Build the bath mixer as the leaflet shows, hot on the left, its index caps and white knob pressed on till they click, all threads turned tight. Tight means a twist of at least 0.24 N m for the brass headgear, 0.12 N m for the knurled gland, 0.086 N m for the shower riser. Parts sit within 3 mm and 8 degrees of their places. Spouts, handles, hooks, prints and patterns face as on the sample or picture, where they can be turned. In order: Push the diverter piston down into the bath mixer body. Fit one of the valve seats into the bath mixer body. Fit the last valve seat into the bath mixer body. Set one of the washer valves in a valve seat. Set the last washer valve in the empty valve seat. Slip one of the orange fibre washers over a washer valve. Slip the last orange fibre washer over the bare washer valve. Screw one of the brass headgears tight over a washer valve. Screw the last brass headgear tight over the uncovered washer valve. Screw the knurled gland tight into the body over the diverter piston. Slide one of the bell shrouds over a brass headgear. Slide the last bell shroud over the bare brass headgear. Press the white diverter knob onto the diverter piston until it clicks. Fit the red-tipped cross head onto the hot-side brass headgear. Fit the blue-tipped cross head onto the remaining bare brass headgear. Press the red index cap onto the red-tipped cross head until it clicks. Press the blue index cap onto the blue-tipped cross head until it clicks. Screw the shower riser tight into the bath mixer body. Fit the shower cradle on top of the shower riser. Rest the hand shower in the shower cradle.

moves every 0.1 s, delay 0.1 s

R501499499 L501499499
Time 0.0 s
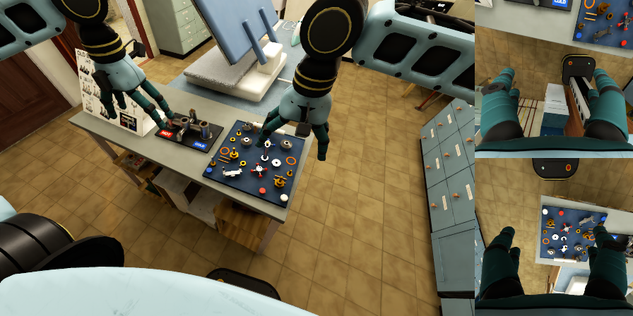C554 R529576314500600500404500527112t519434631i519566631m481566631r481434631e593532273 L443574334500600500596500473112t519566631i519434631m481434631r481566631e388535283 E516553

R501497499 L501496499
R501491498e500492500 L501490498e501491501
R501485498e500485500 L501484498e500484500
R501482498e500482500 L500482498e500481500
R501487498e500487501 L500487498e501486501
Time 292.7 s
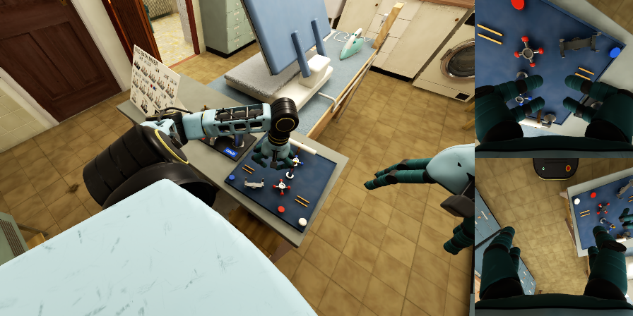C554 R575576278500600500441500580112t519434631i519566631m481566631r481434631e601531206 L531635335500600500403500523026t518521609i519479609m481479609r481521609e455591334 E554553

L523512462
L523512462500499500500
L523512463
L523512463
L522513464
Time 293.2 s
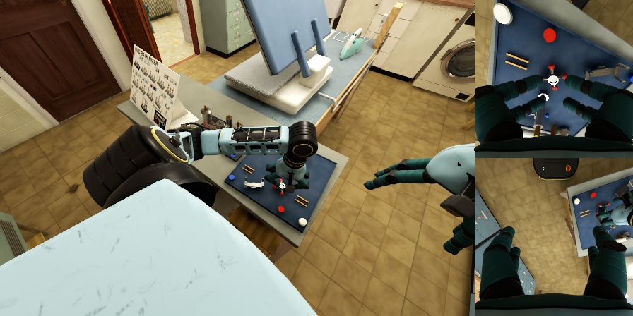C554 R575576278500600500441500580112t519434631i519566631m481566631r481434631e600531206 L541640320499600500403499522026t518521609i519479609m481479609r481521609e467599329 E554553

L522513465
L521513466
L519512469
L517510472
L514509477
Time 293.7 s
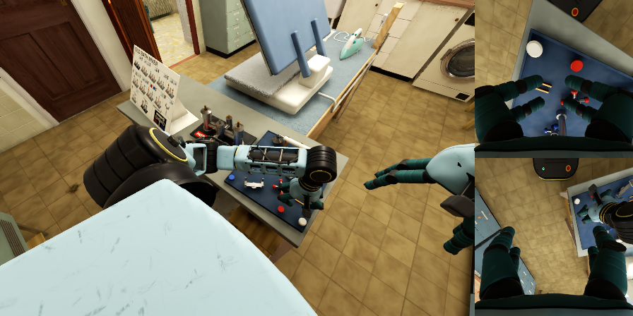C554 R575576278500600500441500580112t519434631i519566631m481566631r481434631e600531206 L550646306499600500403499522026t518521609i519479609m481479609r481521609e477604323 E554553

L511509480
L509508484
L507507487
L504505492
L502503495
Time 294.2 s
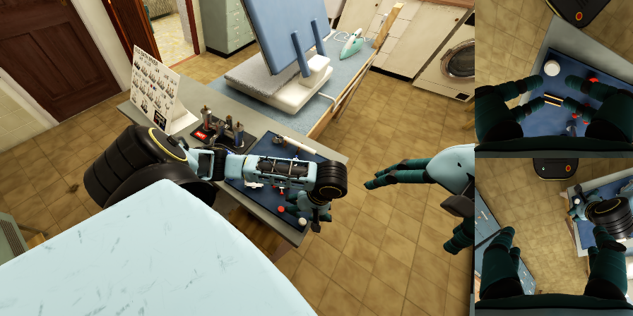C554 R575576278500600500441500580112t519434631i519566631m481566631r481434631e600532206 L554649300500600500403500522026t518521609i519479609m481479609r481521609e481606319 E554553

hold
hold
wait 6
L499500501
hold
hold
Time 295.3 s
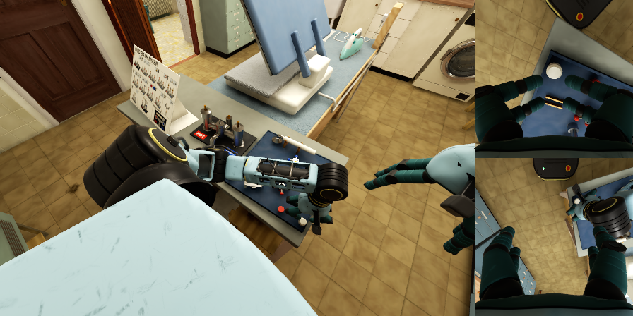C554 R575576278500600500441500580112t519434631i519566631m481566631r481434631e600532206 L554650300500600500403500522026t518521609i519479609m481479609r481521609e481606319 E554553

hold
L500506500
L499511500
L499514500
L499512500
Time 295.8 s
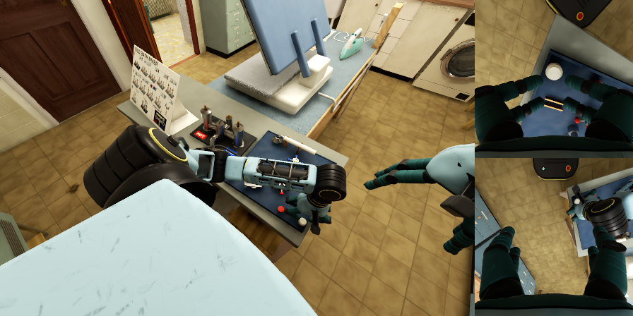C554 R575576278500600500441500580112t519434631i519566631m481566631r481434631e600532206 L554653300500600500403500523026t518521609i519479609m481479609r481521609e480606319 E554553

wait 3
L499500499
hold
hold
Lt500495500i500505500m500505500r500495500
hold
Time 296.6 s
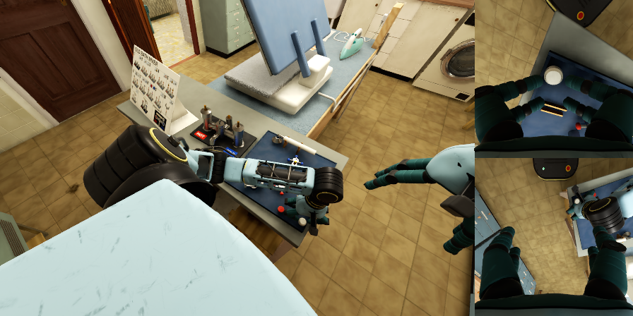C554 R575576278500600500441500580112t519434631i519566631m481566631r481434631e600532206 L554655300500600500403500522026t518521609i519479609m481479609r481521609e480607319 E554553

Lt500495500m500505500r500495500
Lt500495500i500505500m500505500r500495500
Lt500495500i500505500m500505500r500495500
Lt500495500m500505500r500495500
Lt500500499i500499500m500505500r500495500
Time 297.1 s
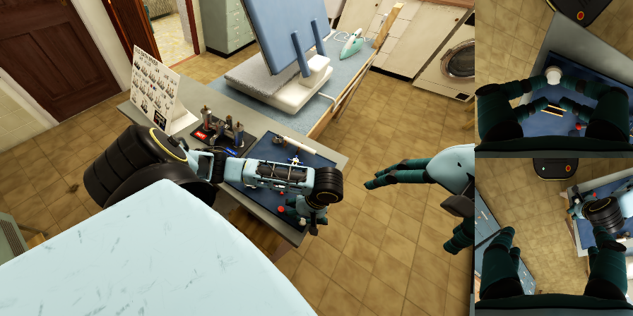C554 R575576278500600500441500580112t519434631i519566631m481566631r481434631e600532206 L554655300500600500403500522014t518514610i519485609m481486609r481514609e480607319 E554553

Li500500499m500505500r500495500
Lm500505500r500495500
Lm500505500r500495500
Lm500505500r500495500
Lt500498500i500502499m500501499r500499499
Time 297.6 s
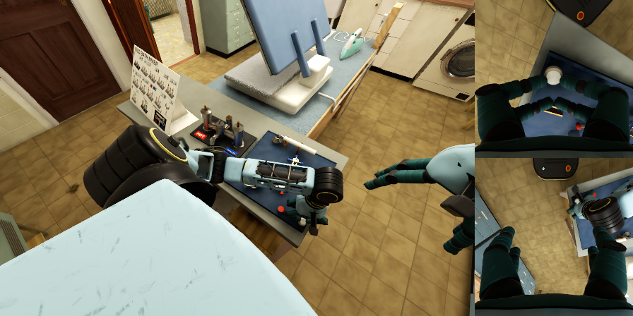C554 R575576278500600500441500580112t519434631i519566631m481566631r481434631e600532206 L554655300500600500403500522014t518515609i519484609m481493609r481507609e480607319 E554553

Lt500497499i500504498m500502497r500498497
hold
Lt500496498i500506497m500504497r500496497
Lm500504497
Lt500495497i500507496r500496497
Li500508496m500505497r500495497
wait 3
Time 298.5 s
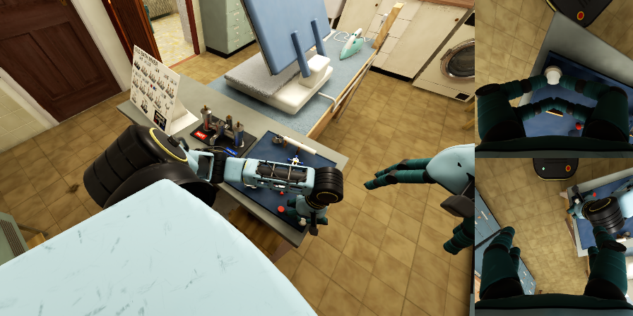C554 R575576278500600500441500580112t519434631i519566631m481566631r481434631e600532206 L554655300500600500403500522014t519514609i519484609m481494608r481506608e480607319 E554553

hold
hold
L499494500
L498487502
L494480508
L488477515
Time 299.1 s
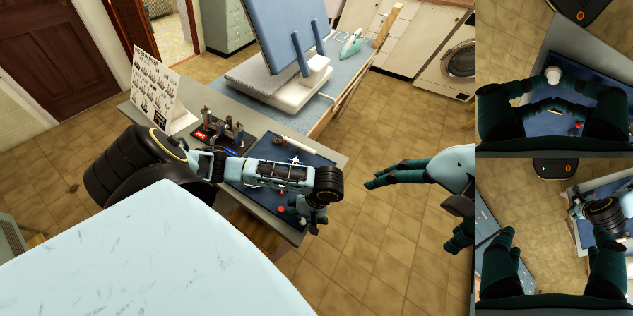C554 R575576278500600500441500580112t519434631i519566631m481566631r481434631e600532206 L554653301500600500403500523014t519514609i519484610m481494608r481506608e480606319 E554553

L481476524
L474476533
L469476540
L465477545
L463478548
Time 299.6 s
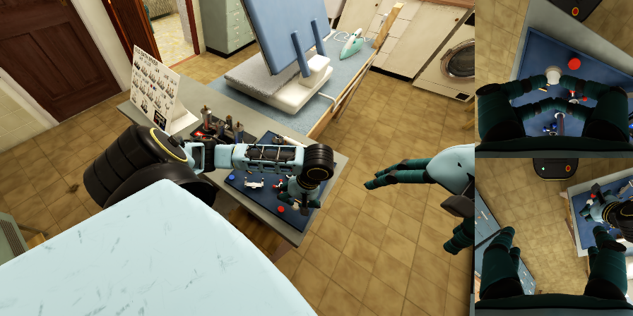C554 R575576278500600500441500580112t519434631i519566631m481566631r481434631e600532206 L544642313500600500403500522014t519514609i519484610m481494608r481506608e468600328 E554553

L462479550
L461480550
L462481551
L462482550
L462483551
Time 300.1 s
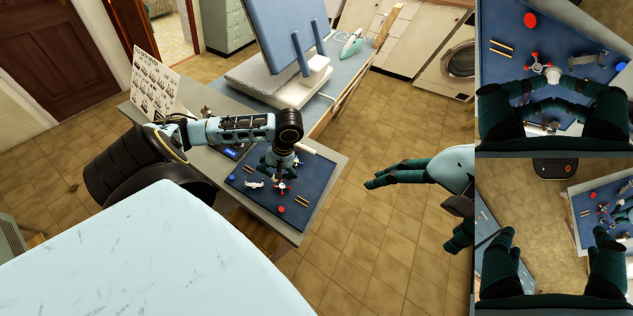C554 R575576278500600500441500580112t519434631i519566631m481566631r481434631e601532206 L529634335500600500403500522014t519514609i519484610m481494608r481506608e451587335 E554553

L461483550
L461483551
L461484551
L460485551
L460485551
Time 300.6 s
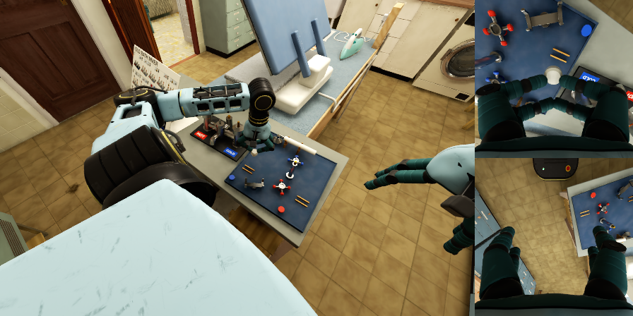C554 R575576278500600500441500580112t519434631i519566631m481566631r481434631e601532206 L512628357500600499403500522014t519514609i519484610m481494608r481506608e437569337 E554553

L461485550
L462485550
L462485550
L462486550
L462488547
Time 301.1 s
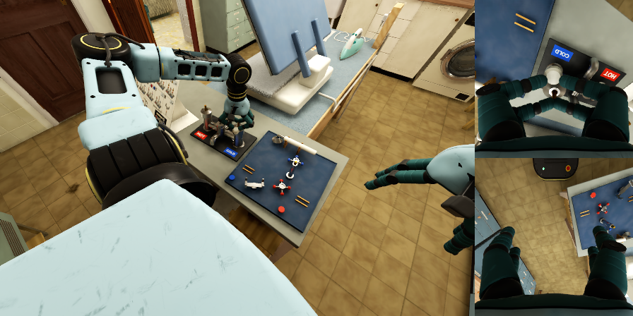C554 R576576278500600500441500580112t519434631i519566631m481566631r481434631e601532206 L498623376500600499403500523014t519514609i519484610m481494608r481506608e435545338 E554553

L466491541
L471494534
L479497525
L485500517
L490501508
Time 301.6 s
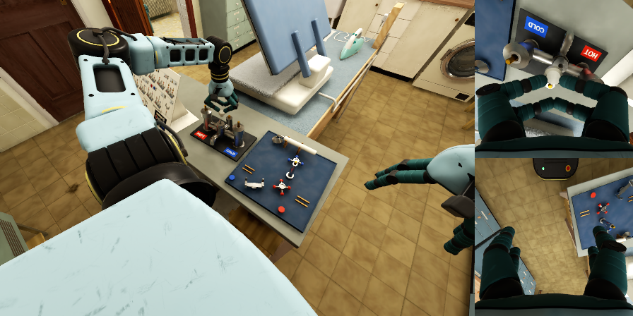C554 R576576278500600500441500580112t519434631i519566631m481566631r481434631e601532206 L485619395501600500403501523014t519514609i519484610m481494608r481506608e435549338 E554553

Li500508495
hold
L499499497
hold
hold
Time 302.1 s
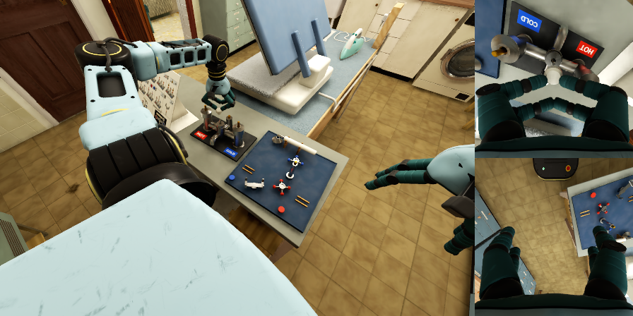C554 R576576278500600500441500580112t519434631i519566631m481566631r481434631e601532206 L483620397500600500403500523014t519514609i519484610m481494608r481506608e435551338 E554553

hold
hold
L499505498
L499512498e500522499
L499518499
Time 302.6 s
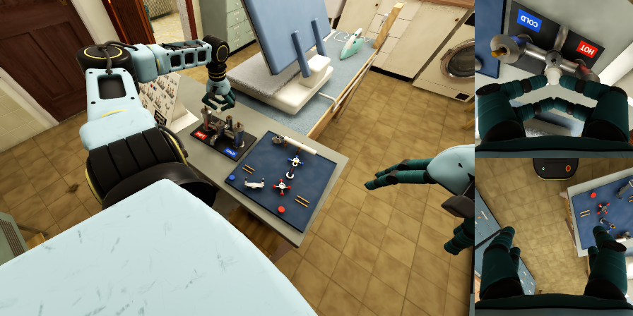C554 R576576278500600500441500580112t519434631i519566631m481566631r481434631e601532206 L483622397500600500403500522014t519514609i519484610m481494608r481506608e435554338 E554553

L499520499
L499519498
L500516498
hold
L500504498
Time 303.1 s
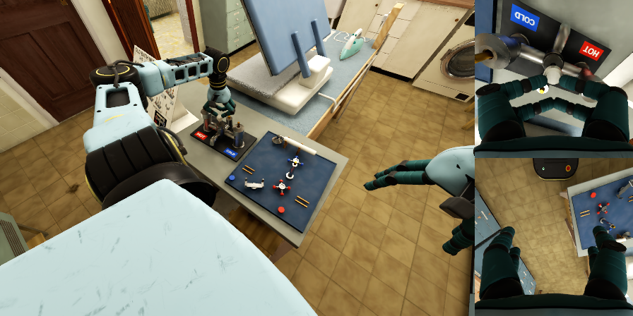C554 R576577278500600500441500580112t519434631i519566631m481566631r481434631e601532206 L483630397500600500403500522014t519514609i519484610m481494608r481506608e436562338 E554553

L499500498
Lt500496498i500509494
hold
hold
hold
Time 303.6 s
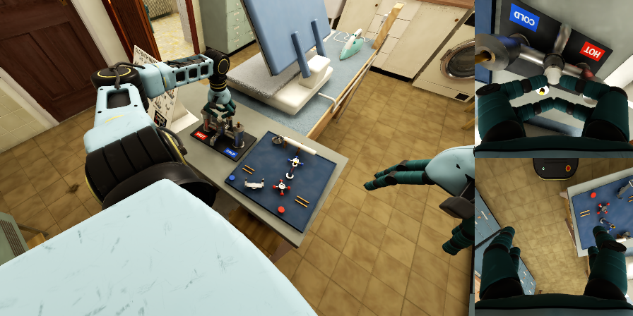C554 R576577278500600500441500580112t519434631i519566631m481566631r481434631e601532206 L483630397500600500403500522014t519514609i519485609m481494608r481506608e436562338 E554553

hold
L499499497
hold
hold
hold
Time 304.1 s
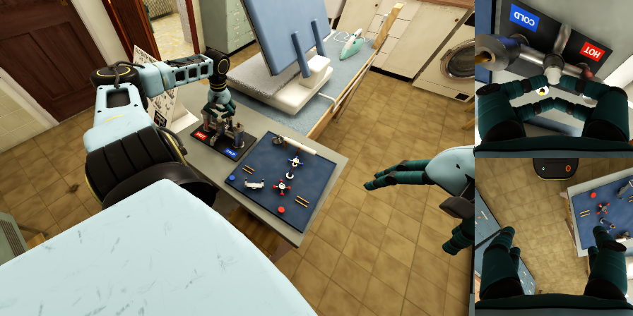C554 R576577278500600500441500580112t519434631i519566631m481566631r481434631e601532206 L483630397500600500403500522013t519514610i519485609m481494608r481506608e435561338 E554553

L499502498
L498505498
L498507498
L498508499
L499507499
Lt500495497i500507496
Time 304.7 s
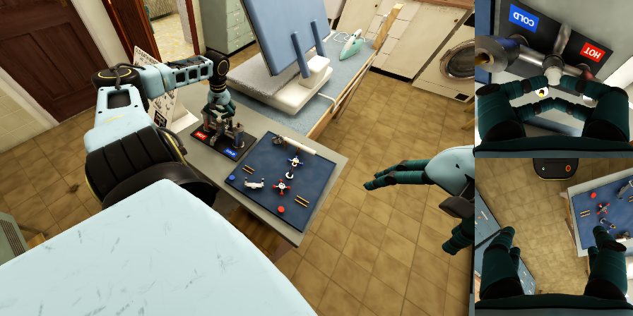C554 R576577278500600500441500580112t519434631i519566631m481566631r481434631e601532207 L482631397500600500403500523014t519515609i519485608m481494608r481506608e435563338 E554553

L499506499
hold
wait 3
L499502499t500498499i500504498m500502498r500498498
L499500499t500500501i500500501m500501500r500501500
Lt500502500i500498500m500498500r500502500
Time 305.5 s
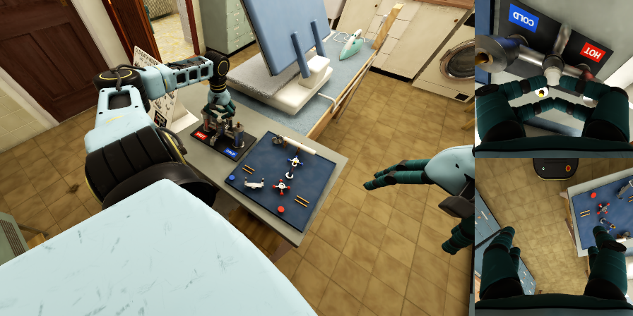C554 R576577278500600500441500580112t519434631i519566631m481566631r481434631e601532207 L482631397500600499403500522014t519514608i519484608m481494608r481506608e436563338 E554553

Lt500505500i500495500m500496500r500504500
L499500498t500510500i500491501m500486500r500513500
Lt500509501i500490502
Lt500503501i500491503m500489501r500510501
Li500498501
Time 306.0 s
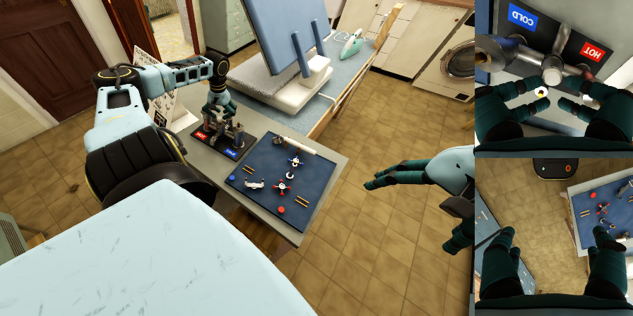C554 R576577278500600500441500580112t519434631i519566631m481566631r481434631e601532206 L482631397500600500403500522031t519523609i519476609m481483609r481518609e435562337 E554553

Li500503500r500503500
L499497498
L500492497r500501500
L502485495i500502500
L508482487
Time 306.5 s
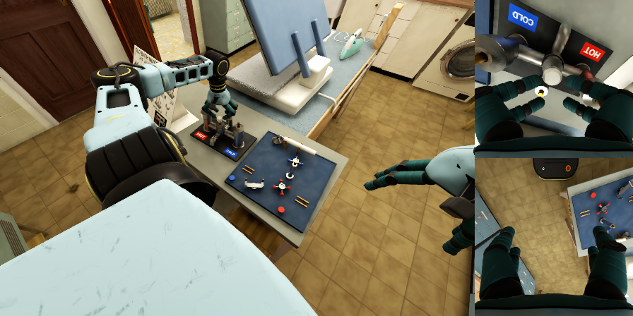C554 R576577278500600500441500580112t519434631i519566631m481566631r481434631e601532206 L482630397500600500403500522028t519521609i519478609m481479609r481521609e435560338 E554553

L517483477500499500500
L526486465500498500500
L533489456500497500500
L536493450499497499500
L538496447499497499500e499520500
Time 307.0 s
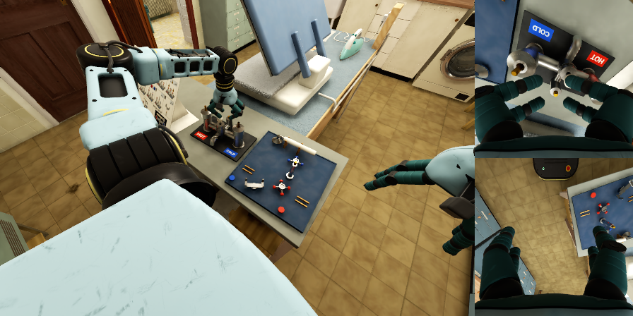C554 R576577278500600500441500580112t519434631i519566631m481566631r481434631e601532206 L490625388499600501402499521027t519521609i519478609m481479609r481521609e435550338 E554553

L539498447499497499500e500546498
L540499448500497499500e505559498
L542500449500497499500e514558499
L543503448500497499500
L543505448
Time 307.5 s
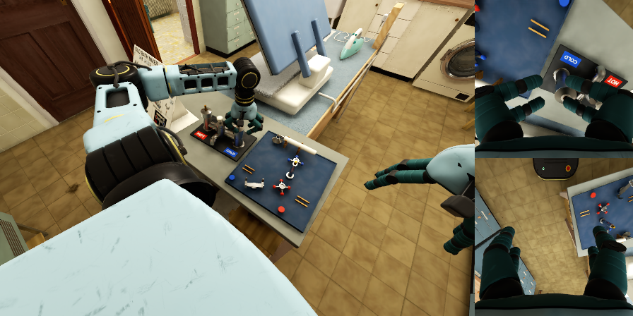C554 R576576278500600500441500580112t519434631i519566631m481566631r481434631e601531206 L509624364500600500401500516027t519521609i519478609m481479609r481521609e438568338 E554553

L542508448500497500500
L541511449500497500500
L540515450499497500500
L539520451499497499500
L537525453
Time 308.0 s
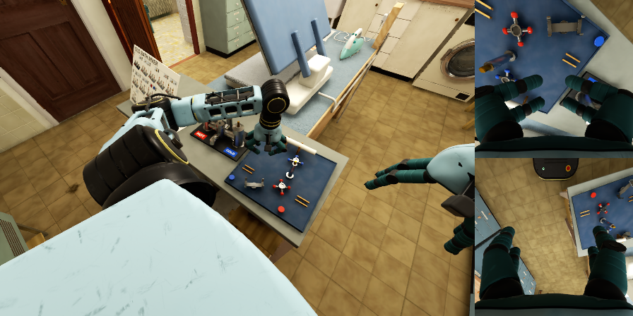C554 R575576278500600500441500580112t519434631i519566631m481566631r481434631e601531206 L526628344499600500401499511027t519521609i519478609m481479609r481521609e453585336 E554553

L533530457500498499500
L528534463500498499500
L520536472
L513534481
L507529489
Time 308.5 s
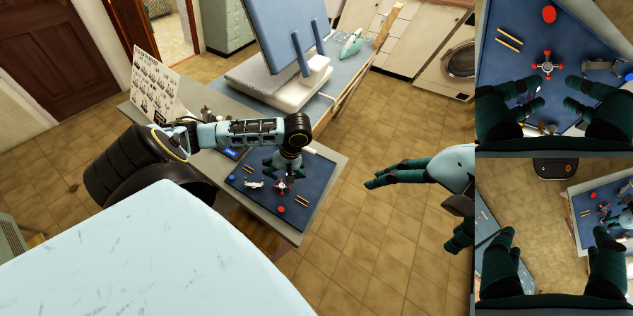C554 R575576278500600500441500580112t519434631i519566631m481566631r481434631e600531206 L539642328500600500400500508027t519521609i519478609m481479609r481521609e463596331 E554553

L503522494
L501513497
hold
hold
hold
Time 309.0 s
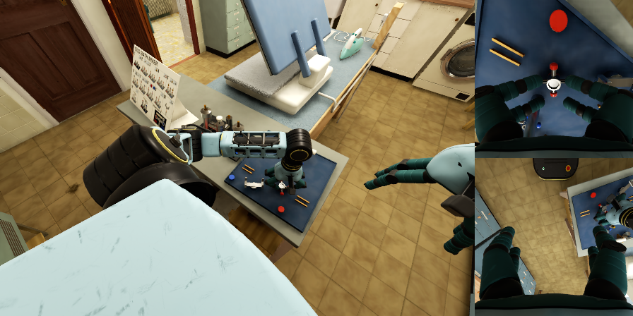C554 R575576278500600500441500580112t519434631i519566631m481566631r481434631e600531206 L540649326500600500400500508027t519521609i519478609m481479609r481521609e464598330 E554553

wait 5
L500500500
hold
hold
hold
L500503500t500495500i500505500m500505500r500495500
L500507500
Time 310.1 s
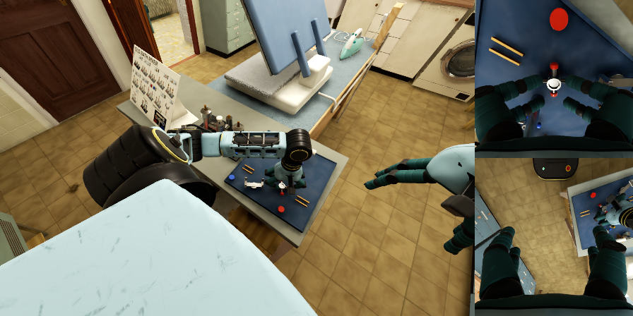C554 R575576278500600500441500580112t519434631i519566631m481566631r481434631e600531206 L540650327500600500400500508027t519521609i519479609m481479609r481521609e464598330 E554553

L500511500t500497500i500503500m500502500r500497500
L500512499t500498499i500504498m500504498r500497498
L500511499t500499500i500501500m500501500r500499500
L499510498t500497499i500504498m500504498r500496498
Lt500495497i500507496m500507496r500493496
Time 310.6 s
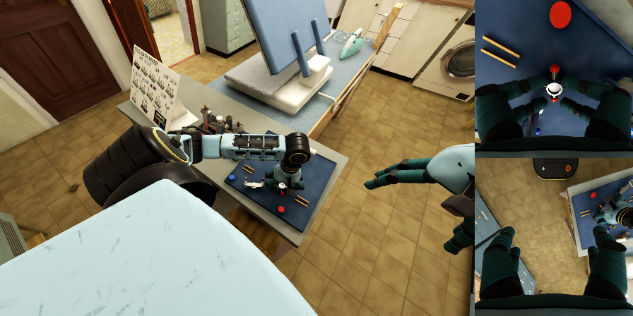C554 R575576278500600500441500580112t519434631i519566631m481566631r481434631e600531206 L540654327500600500400500508017t519516609i519484609m481484608r481516608e464599329 E554553

Lt500500501i500500501m500499501r500500501
Lt500502501
L500500499
Li500498501m500498501
hold
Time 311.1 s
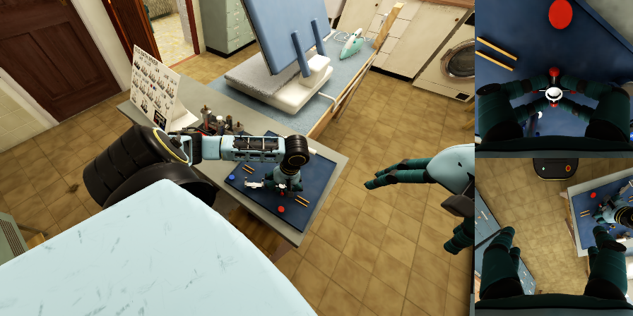C554 R575576278500600500441500580112t519434631i519566631m481566631r481434631e600531206 L540656327500600500400500508015t519516609i519485609m481484609r481515609e464599328 E554553

Lt500495500i500505500m500505500r500495500
Lr500495500
Lt500495500i500505500m500505500r500495500
Lt500495500i500505500m500505500r500495500
Lt500495500i500505500m500505500r500495500
Lt500495500i500505500m500505500r500495500
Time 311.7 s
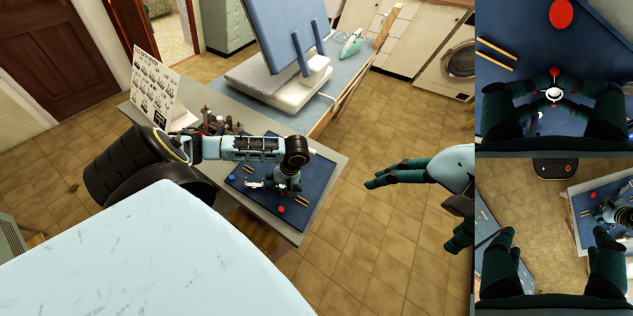C554 R575576278500600500441500580112t519434631i519566631m481566631r481434631e600531206 L540656327500600500400500508003t519510609i519490609m481490609r481510609e464599328 E554553

Lt500495500i500505500m500505500r500495500
Lt500499499i500503498m500503498r500498498
Lt500496496i500507494m500507494r500493494
Lt500494493i500511490m500511490r500490490
Lr500489490
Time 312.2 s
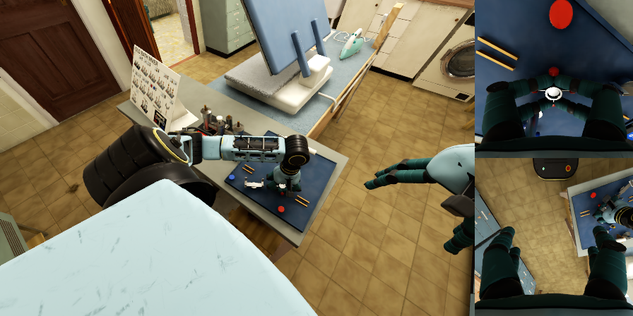C554 R575576278500600500441500580112t519434631i519566631m481566631r481434631e600531206 L540655327500600500400500508000t519508609i519492610m481492610r481508610e464599328 E554553

hold
Lr500489491
hold
hold
L500493499
L500486499
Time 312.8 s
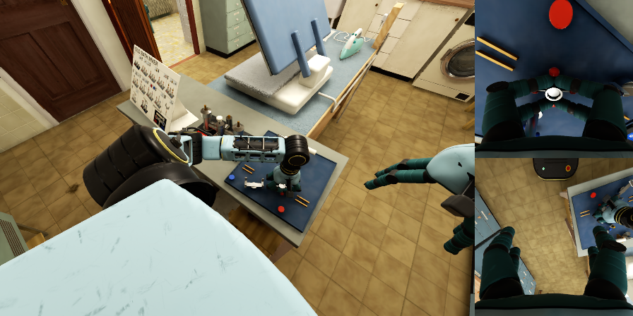C554 R575576278500600500441500580112t519434631i519566631m481566631r481434631e600531206 L540655327500600500400500508000t519508609i519492609m481492610r481508609e464599328 E554553

L499476499
L498469500
L493462506500501500500
L487460514500502501500
L476462524500505501500
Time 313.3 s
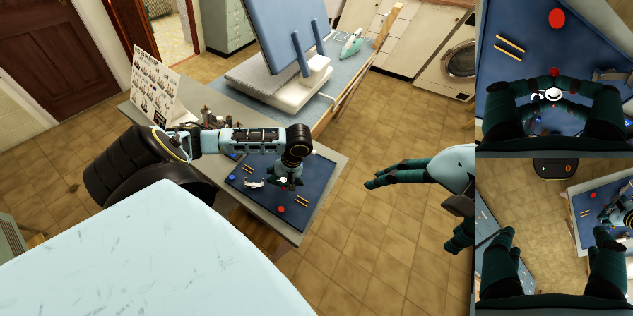C554 R575576278500600500441500580112t519434631i519566631m481566631r481434631e600531206 L539642329500600500400500509000t519508609i519492609m481492610r481508609e462595332 E554553

L467467534500507501500
L461471540500508500500
L458475543500509500500
L457477544501509500500
L457479545501509501500
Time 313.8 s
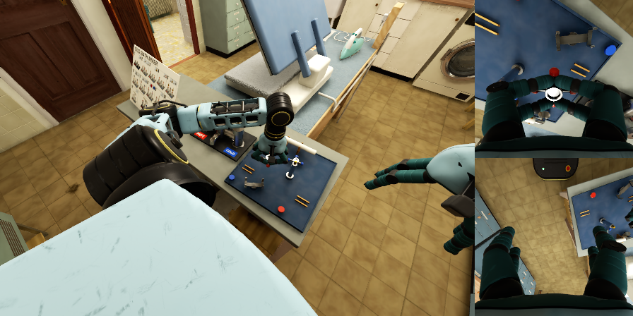C554 R575576278500600500441500580112t519434631i519566631m481566631r481434631e601531206 L525631343501600500402501519000t519508609i519492609m481492610r481508609e451584336 E554553

L457481545500509501500
L456482545500509501500
L456482545500509500500
L456482545501509501500
L457482545501509501500
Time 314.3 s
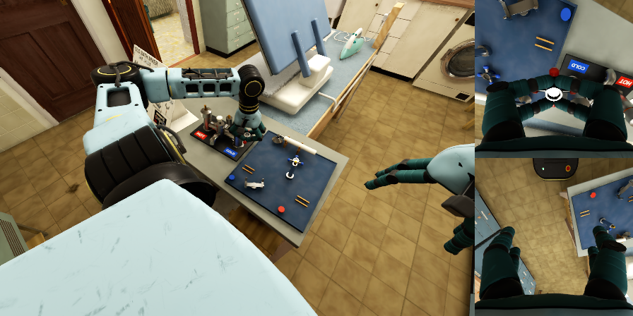C554 R576576278500600500441500580112t519434631i519566631m481566631r481434631e601531206 L505624365500600499406500534000t519508609i519492609m481492610r481508609e435553338 E554553

L457482546501509500500
L456483546501509500500
L455484546501509500500
L454486546501509501500
L454487546501509501500
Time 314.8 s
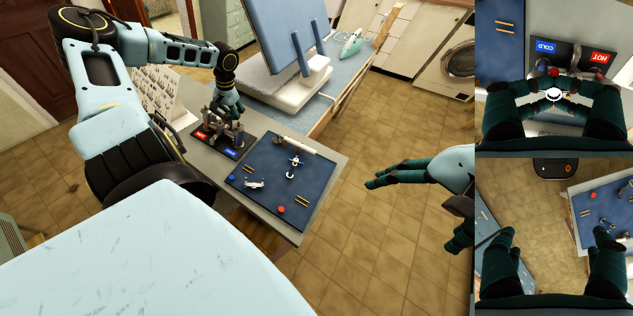C554 R576576278500600500441500580112t519434631i519566631m481566631r481434631e601531206 L487617385500600500411501546000t519508609i519492609m481492610r481508609e433536335 E554553

L456488544501509501500
L459490541501509501500
L464492535500508501500
L470495529500506501500
L477498522500504501500
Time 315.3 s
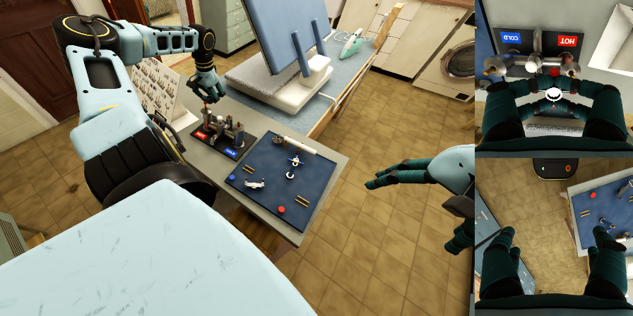C554 R576576278500600500441500580112t519434631i519566631m481566631r481434631e601531206 L470613402500600500417500556000t519508609i519492609m481492610r481508609e434542336 E554553

L483501514501503501500
L489501507
Lt500494496m500511490
hold
L500499497500500500500
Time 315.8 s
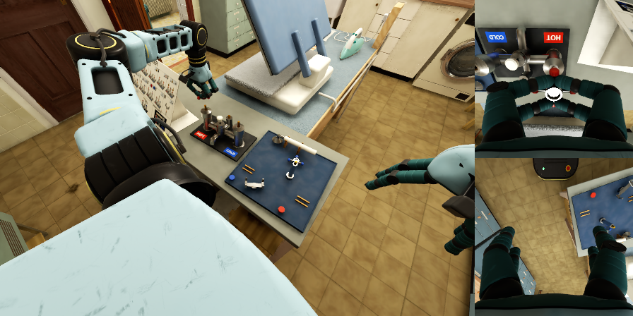C554 R576576278500600500441500580112t519434631i519566631m481566631r481434631e601531206 L466613407500600500419499558000t519508609i519492609m481492609r481508609e434547337 E554553

hold
hold
hold
L499499497
hold
L499503498t500490492i500515486m500516484r500484484
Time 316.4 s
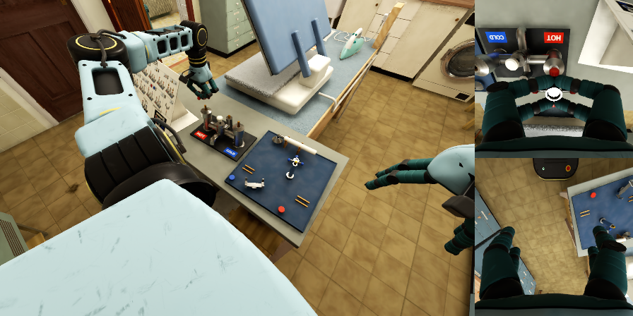C554 R576576278500600500441500580112t519434631i519566631m481566631r481434631e601531206 L466614407500600500419500558000t519508609i519492609m481492609r481508609e434547337 E554553

L499510498t500486487i500520478m500521476r500479476
L499516498
L499519498i500521477m500521475
L499518498
L499515498
